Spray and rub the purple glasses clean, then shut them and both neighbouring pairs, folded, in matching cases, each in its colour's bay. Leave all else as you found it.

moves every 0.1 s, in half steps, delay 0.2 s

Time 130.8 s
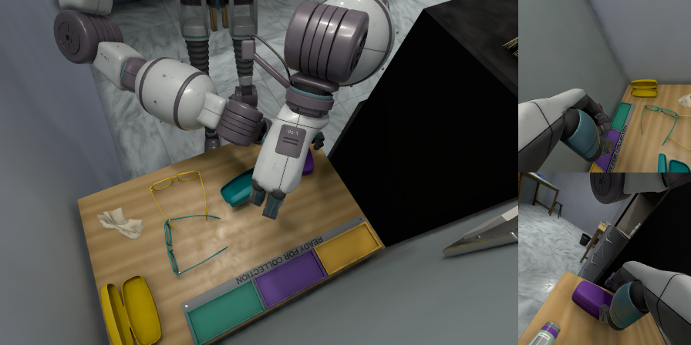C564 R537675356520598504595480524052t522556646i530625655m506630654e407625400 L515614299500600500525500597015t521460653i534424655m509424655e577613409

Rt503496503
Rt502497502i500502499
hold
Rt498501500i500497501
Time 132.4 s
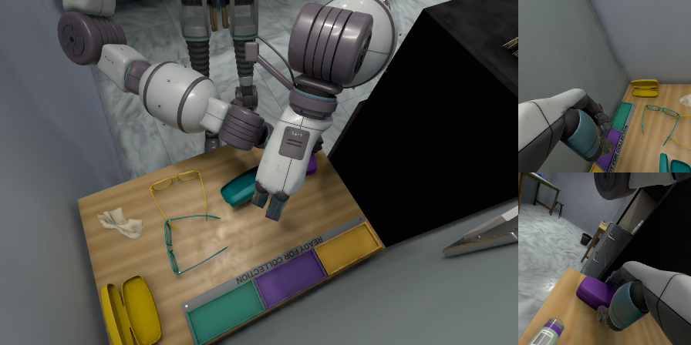C564 R538679357519598505595480525057t526551650i531629654m506627655e408626401 L516614298499600500525500597015t521460653i534424655m509424655e578613408

Rt494508497
Rt494508497i500498501
hold
hold
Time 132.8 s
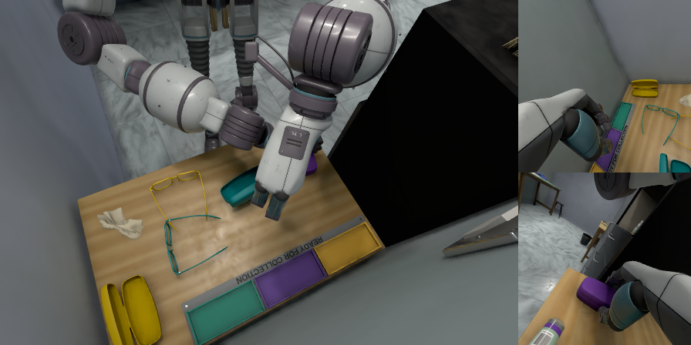C564 R538679357519598505595480525057t521550650i530628654m505627655e408626401 L516614298499600500525500597015t521460653i534424655m509424655e578613408

hold
hold
R500478500 L513494510494494499500
R498452494500502500500 L525486521489486499500
R498434468500512500500 L540478534480478498500
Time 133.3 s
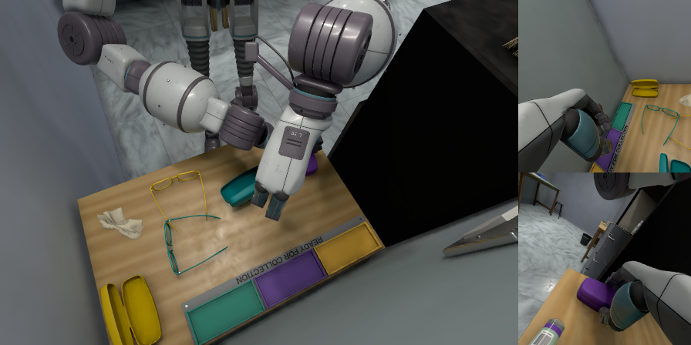C564 R538678357519598505595480524057t520549650i530628654m505627655e408626401 L517613299500600498523502597015t521460653i534424655m509424655e578614409

R494432445500526500500t504508498 L550472542475472497500
R490444421500540500500t506508498 L555472546472470497500
R489456404499550498500 L552472543473470496500
R490470398499554498500 L542480536479476496500
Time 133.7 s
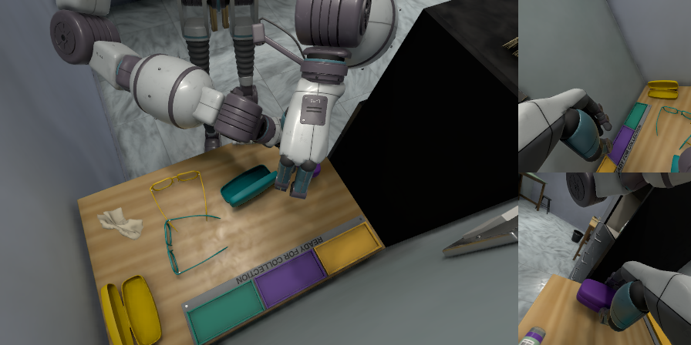C564 R537664346519598502598481507057t523549651i531628654m505626655e406623397 L527607306503598481505519598015t521460653i534424655m509424655e585619421

R490480398499554498500t498508497 L530486525485482497500
R490488398499554498500t496508497 L517494512
R488496399499554498500 L505498503
R490502398497556500500
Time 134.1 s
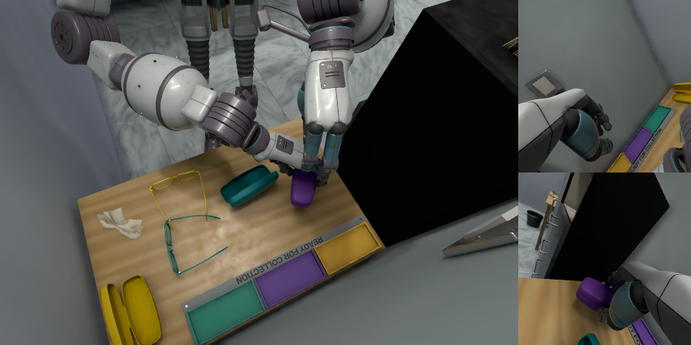C564 R534659321519598494591480464057t522549651i531628654m505626655e408624397 L535604311508595470492530595015t521460653i534424655m509424655e588622429

R490508398498556501500 L500502500
R491516399498554501500
R491524399496554501500
R492536401496552501500
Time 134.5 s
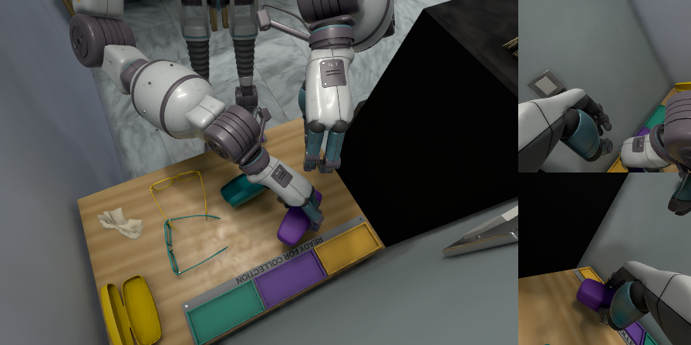C564 R532662299515598488570481431057t522549651i531628654m505626655e419626398 L535604311508595471492530595015t521460653i534424655m509424655e588622429

R493542408496548501500
R494540425497538503500
R495534450497526503500
R499520473496514501500
